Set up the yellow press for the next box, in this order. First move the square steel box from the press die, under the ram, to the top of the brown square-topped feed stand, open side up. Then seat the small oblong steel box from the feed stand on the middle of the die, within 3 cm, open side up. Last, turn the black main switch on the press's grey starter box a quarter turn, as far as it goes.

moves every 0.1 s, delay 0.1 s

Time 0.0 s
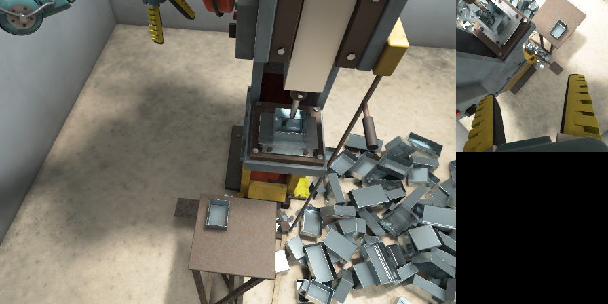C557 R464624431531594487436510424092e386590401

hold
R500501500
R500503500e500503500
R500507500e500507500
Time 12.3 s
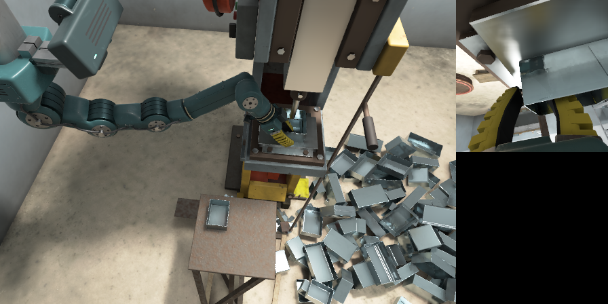C557 R552699398563577494510500600033e444678403

R500500501500500500467
hold
hold
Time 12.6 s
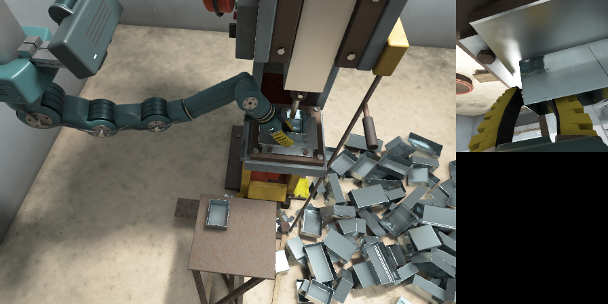C557 R552699398564577494510500600031e444678403

hold
hold
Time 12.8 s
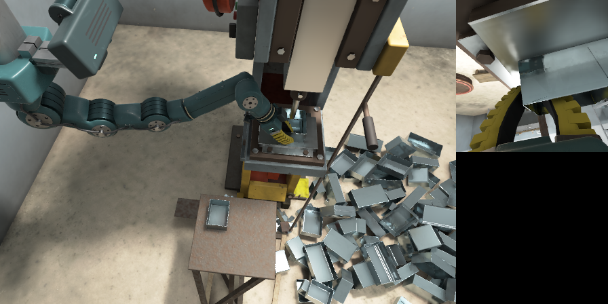C557 R552699398564577494510500600014e444678403

hold
hold
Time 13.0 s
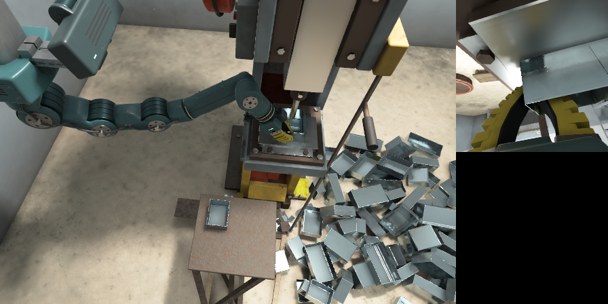C557 R552699398564577494510500600000e444678403

hold
R499495491
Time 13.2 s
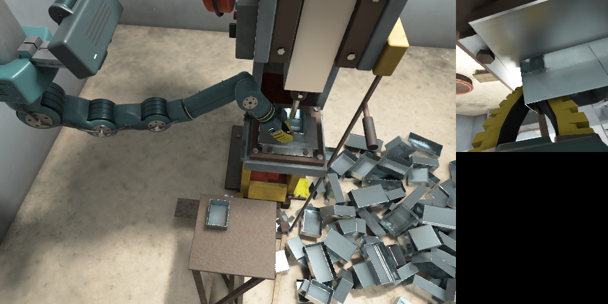C557 R552699398564577494510500600000e444678403

R498490482
R497490473
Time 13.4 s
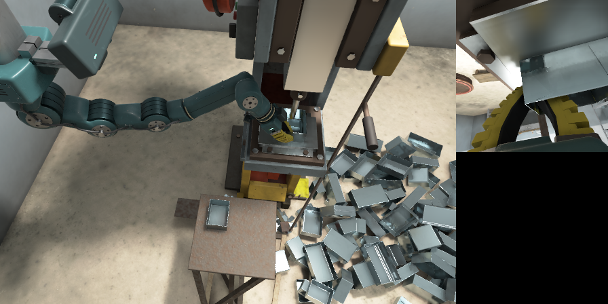C557 R551699397563577494510500600000e444678402

R497494467
R496496464
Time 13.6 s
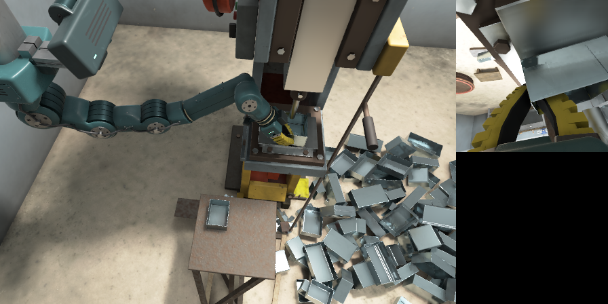C557 R551697391563577494510500600000e444678400

R496495463
R496490463
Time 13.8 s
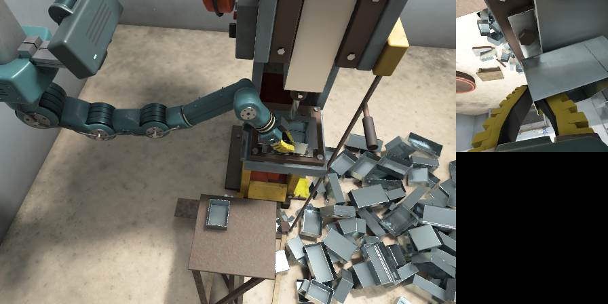C557 R550696384563577494510500600000e444679396

R496486464
R497487471
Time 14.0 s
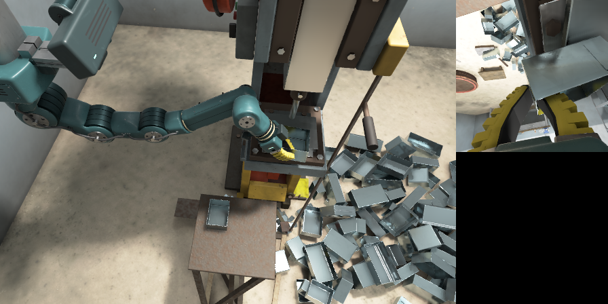C557 R549695378563577494510500600000e445678392

R498492480
R499496491
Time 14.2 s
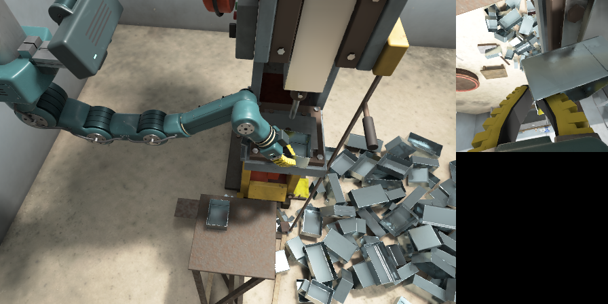C557 R549692369564577494510500600000e445677388

hold
R500498500
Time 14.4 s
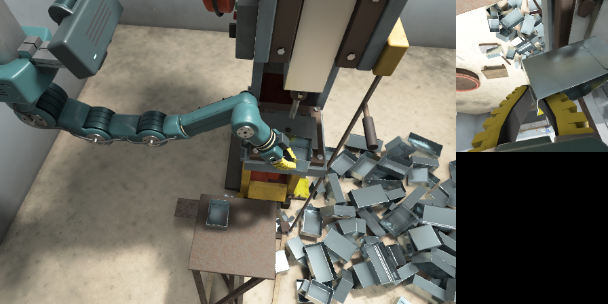C557 R548691367563577494510500600000e445676387

hold
R500499500
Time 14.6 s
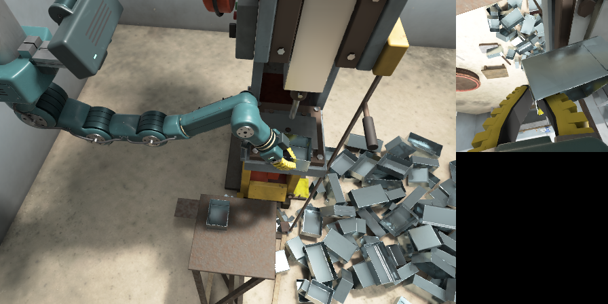C557 R548691367563577494510500600000e445676387

hold
R497502494
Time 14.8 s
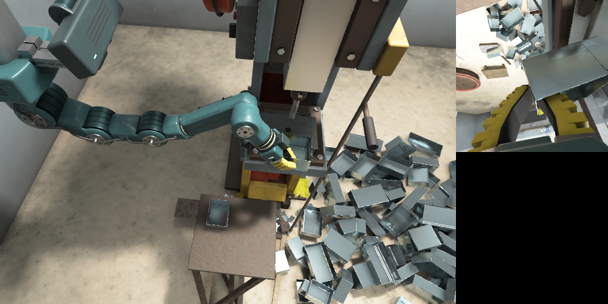C557 R548690366563577494510500600000e445676387

R493506483499500500500
R487513471498501501500
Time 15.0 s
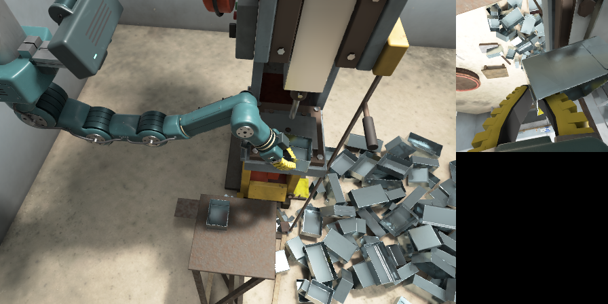C557 R548691366563577494510500600000e445677387

R481521463498501501500
R478528460498501501500
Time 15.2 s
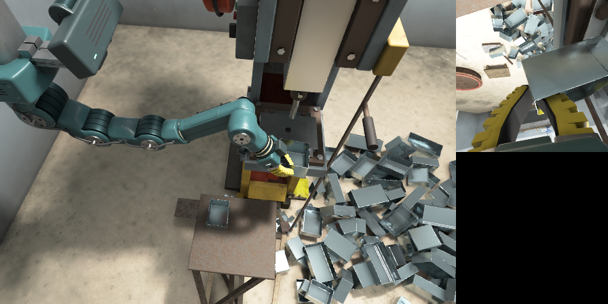C557 R545693360563577492510502599000e444679384

R477533461
R478537464
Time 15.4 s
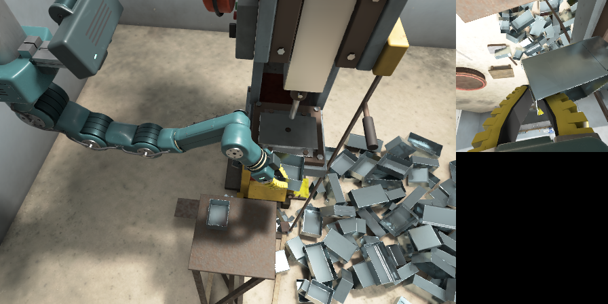C557 R542697354563577491511503599000e440685380

R478541468
R479545472
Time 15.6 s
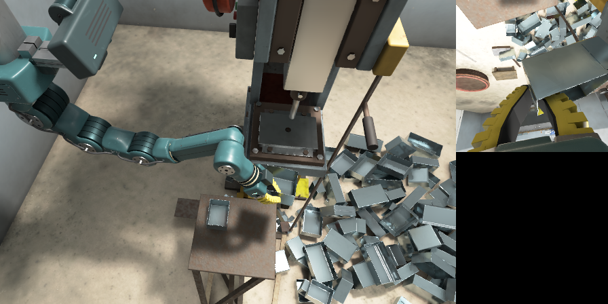C557 R536707344562578490511504599000e437690377

R479548476
R480549479501500499500
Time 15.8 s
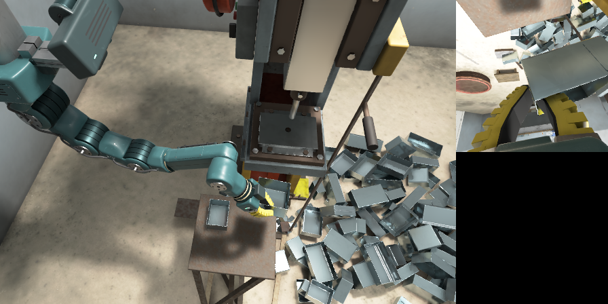C557 R533714339562578490511504599000e432696374

R480549481502500499500
R481550481
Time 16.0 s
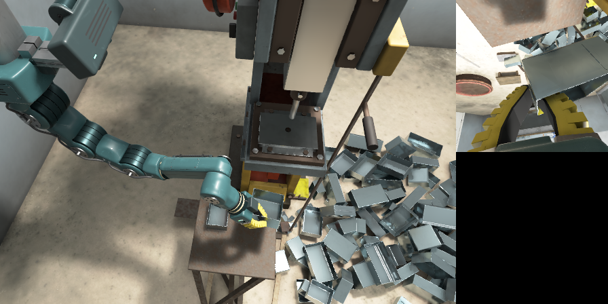C557 R527727333563577491511503599000e427702373

R481550482502500500500
R484550484
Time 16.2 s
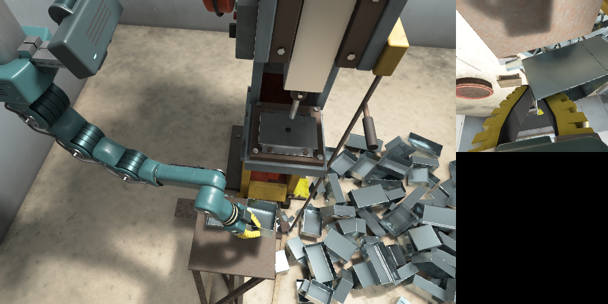C557 R523737329563577492511502599000e423706372

R488549488501499499500
R493545493
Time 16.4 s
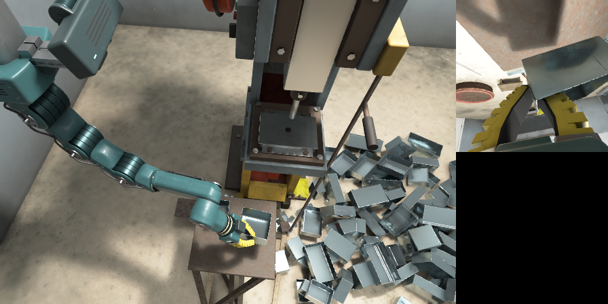C557 R519748325563577493511500599000e420709370

R497538498
R500530500
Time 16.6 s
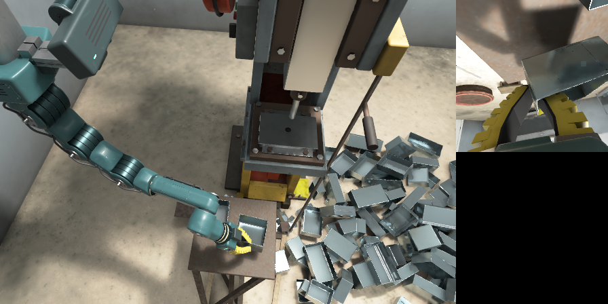C557 R518756324563577494510500600000e419710370

R500523501
R500516500
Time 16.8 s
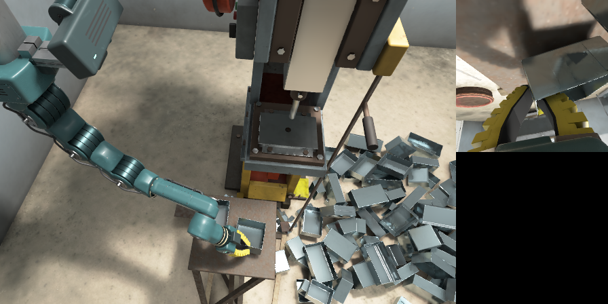C557 R517764323564577494510500600000e419711369

R500510500
R500506500500500500526
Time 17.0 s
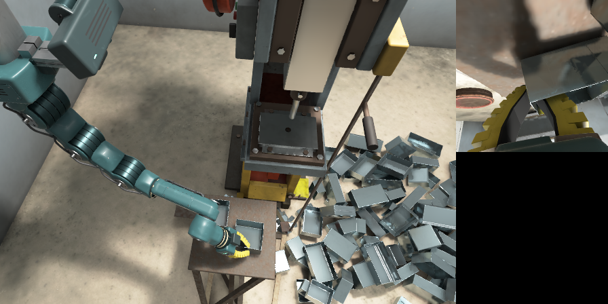C557 R517769323564577494510500600000e420711369

hold
hold
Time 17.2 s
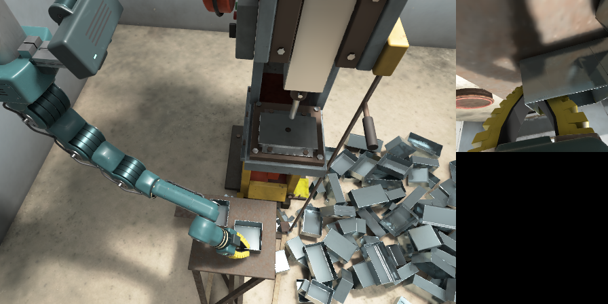C557 R517770323564577494510500599000e420710369

hold
hold
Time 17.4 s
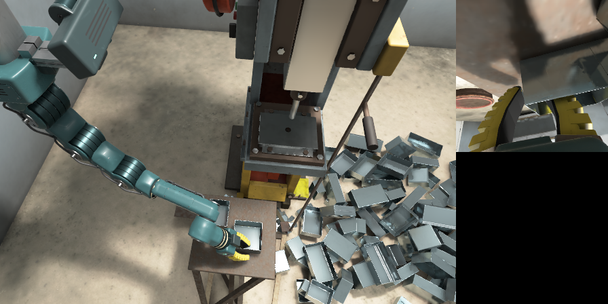C557 R517771323564577494510500600027e420710369

hold
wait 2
R492490501
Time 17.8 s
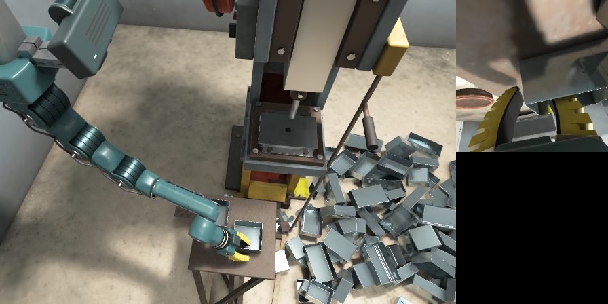C557 R517771323564577494510500600033e420710369

R484480502
R474474504500500501500
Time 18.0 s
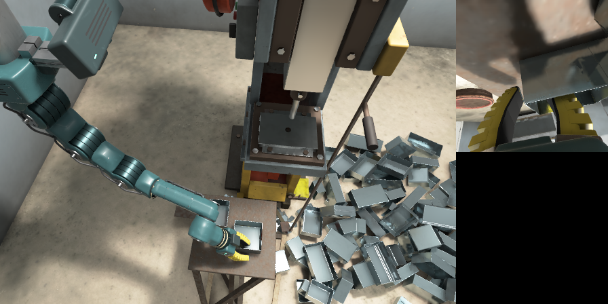C557 R517769323564577494510500600033e419712370

R470472508
R465474515500500501500e468519514
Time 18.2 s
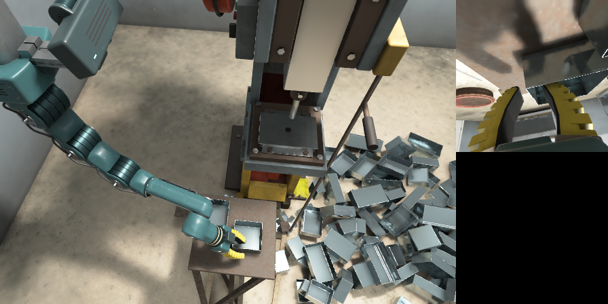C557 R511764324563577493510500599033e413715371

R459481523501500502500e463519518
R455488529e460517520
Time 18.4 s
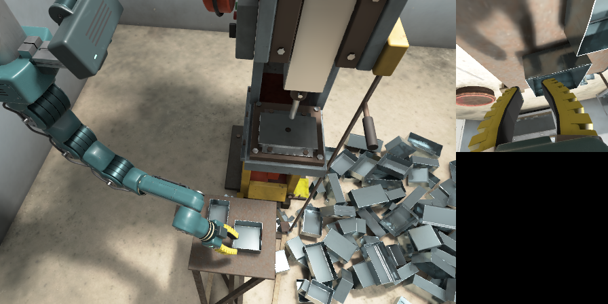C557 R504757327563577493510501599033e407718375

R456490531501499502500e460513520
R460492530501499503500e464510518
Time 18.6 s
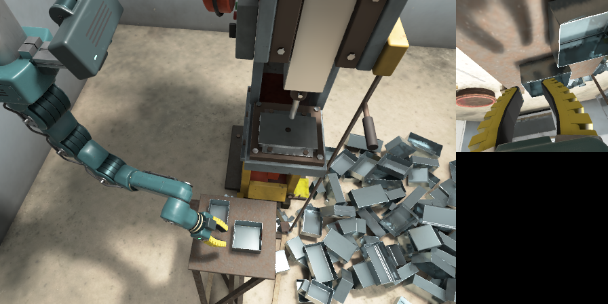C557 R495754333562578493510500599033e398722379

R466493526
R474495519500500502500
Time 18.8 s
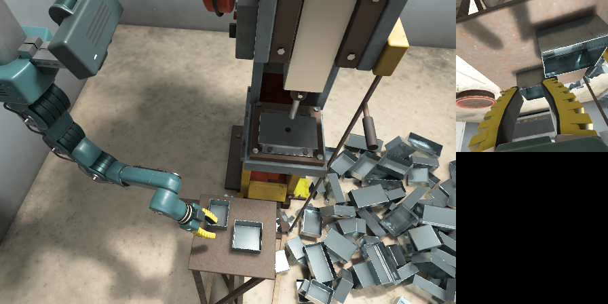C557 R486753339561579494510500600033e390725383

R482497513
R491498507501499501500
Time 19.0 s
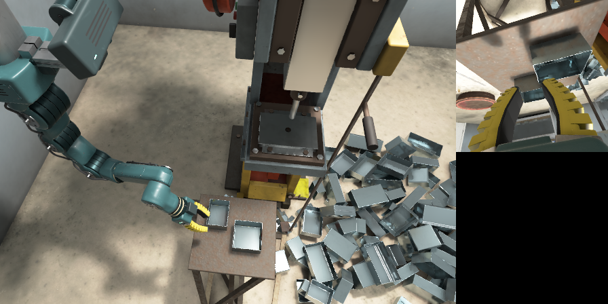C557 R480751343560580493510501599033e384726386

hold
hold
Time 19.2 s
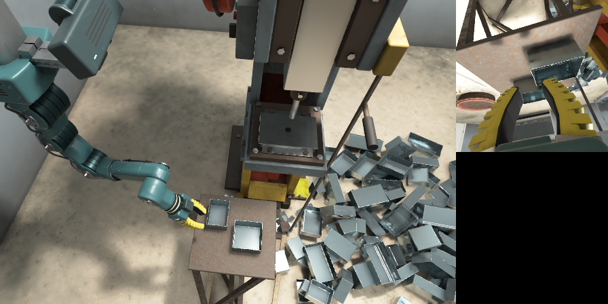C557 R477751345559580494510500600033e382726386

hold
R507509500500500499500
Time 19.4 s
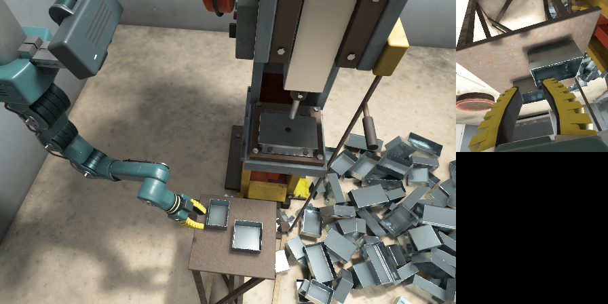C557 R477751345559580494509500600033e382726386

R515518500500500497500
R521525500500500497500
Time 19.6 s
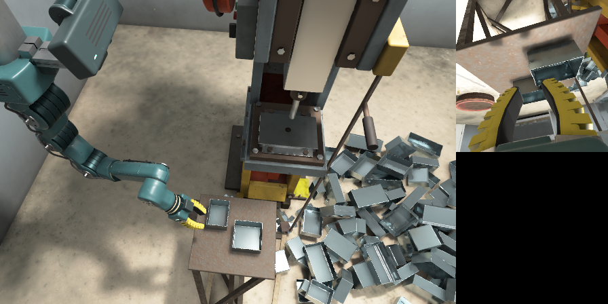C557 R478752345560580495509500600033e382726386

R523528499499499497500
R522527499
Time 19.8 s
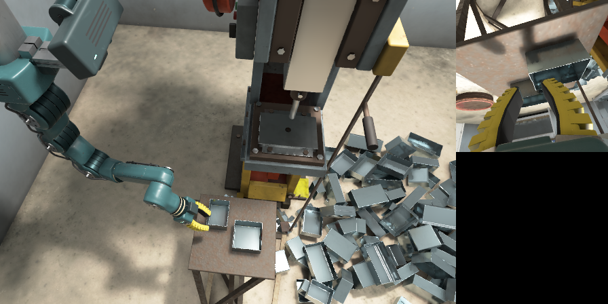C557 R482756345561579495509500600033e384726386

R519523499500500498500
R516519499
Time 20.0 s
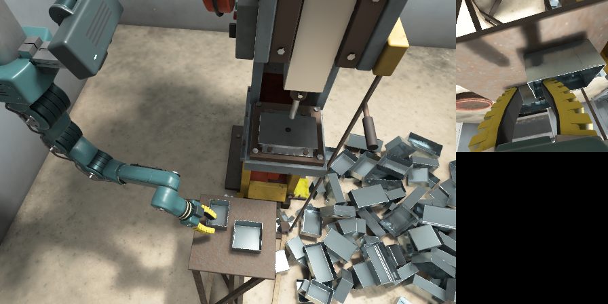C557 R488763345563578495508500600033e387726385

R512515499
R508510499
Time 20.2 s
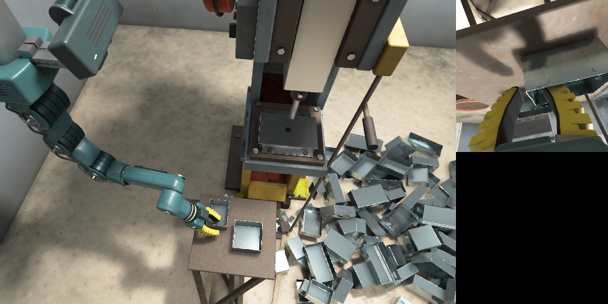C557 R490767345563577495509499600033e389726384

R505506500
hold
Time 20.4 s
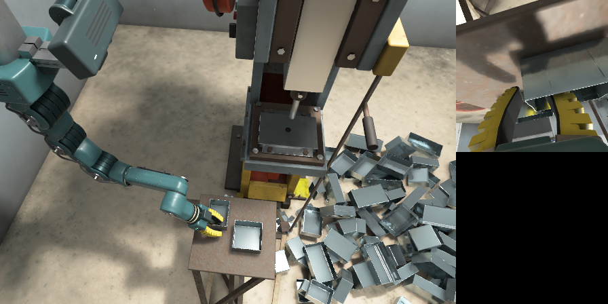C557 R493770344563577495509499600033e391726384

R500501500
hold
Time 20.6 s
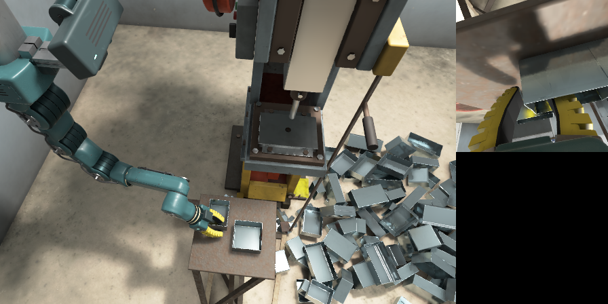C557 R494771344563577495509500600033e391726384

R500500500500500500467
R500500500
